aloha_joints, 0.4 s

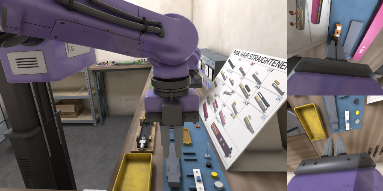R joints 116 73 50 116 64 87 -74, 438 -335 120, 0 0 -100, 100 -3 0, 13. L joints 88 32 67 82 70 77 -63, 548 162 32, 0 -1 -100, -100 2 0, 7. Torso joints 783. Base. Camera 423 -661 348, -10 94 -32, 99 9 -7
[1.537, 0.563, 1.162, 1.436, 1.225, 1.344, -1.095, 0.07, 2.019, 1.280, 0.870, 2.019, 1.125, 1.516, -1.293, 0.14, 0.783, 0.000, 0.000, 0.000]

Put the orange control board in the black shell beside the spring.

[1.617, 0.541, 1.199, 1.673, 1.163, 1.440, -0.878, 0.00, 2.018, 1.277, 0.871, 2.016, 1.127, 1.515, -1.293, 0.14, 0.783, 0.000, 0.000, 0.000]
